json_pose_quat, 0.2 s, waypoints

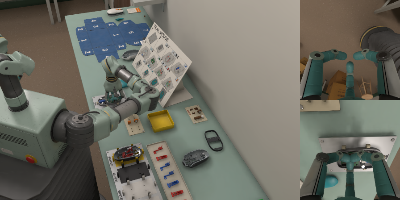R 512 -121 28, 1 0 -100, -9 100 0, 0, tips 0 -6 132, 7 4 132, -6 3 132. L 370 383 133, 1 0 -100, 28 -96 0, 18, tips 0 17 133, 14 -9 133, -15 -9 132. Base. Camera -545 -657 1175, 68 21 -70, 31 -95 1
{"right": {"position": [0.512, -0.121, 0.028], "rotation": [0.004, -0.047, 0.999, 0.002], "gripper": 0.000, "thumb": [0.000, -0.006, 0.132], "index": [0.007, 0.004, 0.132], "middle": [-0.006, 0.003, 0.132]}, "left": {"position": [0.370, 0.383, 0.133], "rotation": [0.001, 0.990, 0.141, 0.003], "gripper": 0.018, "thumb": [0.000, 0.017, 0.133], "index": [0.014, -0.009, 0.133], "middle": [-0.015, -0.009, 0.132]}, "base": [0.000, 0.000, 0.000]}

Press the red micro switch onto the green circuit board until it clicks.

{"right": {"position": [0.512, -0.121, 0.019], "rotation": [0.001, -0.047, 0.999, -0.001], "gripper": 0.031, "thumb": [0.000, 0.019, 0.109], "index": [-0.023, -0.013, 0.095], "middle": [0.023, -0.014, 0.095]}, "left": {"position": [0.371, 0.383, 0.133], "rotation": [0.001, 0.990, 0.141, 0.001], "index": [0.015, -0.009, 0.133], "middle": [-0.015, -0.009, 0.133]}}
